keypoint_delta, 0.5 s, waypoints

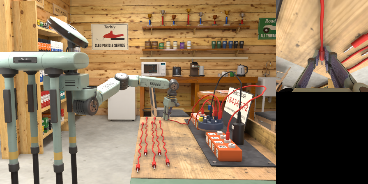R 206 408 1863, -16 96 21, -80 0 -61, 15. Base. Camera 432, 0 12 99, 100 0 0

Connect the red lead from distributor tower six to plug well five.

R477413538563497373583497396 B500500500
